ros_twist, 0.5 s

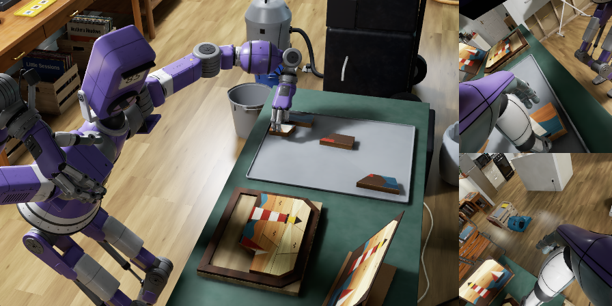R 326 -423 503, 62 53 -57, 40 -85 -35, 96, tips 15 -12 123, 21 106 124, 4 106 125, -13 107 122. L 469 476 45, 0 -2 -100, 0 100 -2, 61, tips 15 -9 124, 24 -85 126, 6 -84 125, -10 -40 66. Base. Camera 845 -1161 1151, -26 76 -59, 95 30 -4

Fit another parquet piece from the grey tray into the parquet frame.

right_twist: {linear: {x: 0.000, y: 0.000, z: 0.000}, angular: {x: 0.00, y: 0.00, z: 0.00}}
right_gripper: {position: 0.096}
right_thumb: {thumb_x: 0.000, thumb_y: 0.000, thumb_z: 0.000}
right_index: {index_x: 0.000, index_y: 0.000, index_z: 0.000}
right_middle: {middle_x: 0.000, middle_y: 0.000, middle_z: 0.000}
right_ring: {ring_x: 0.000, ring_y: 0.000, ring_z: 0.000}
left_twist: {linear: {x: -0.001, y: 0.001, z: -0.025}, angular: {x: 0.00, y: 0.00, z: 0.00}}
left_gripper: {position: 0.037}
left_thumb: {thumb_x: 0.000, thumb_y: 0.000, thumb_z: 0.000}
left_index: {index_x: 0.000, index_y: 0.014, index_z: 0.000}
left_middle: {middle_x: 0.002, middle_y: 0.003, middle_z: 0.000}
left_ring: {ring_x: 0.000, ring_y: 0.000, ring_z: 0.000}
cmd_vel: {linear: {x: 0.000, y: 0.000}, angular: {z: 0.000}}
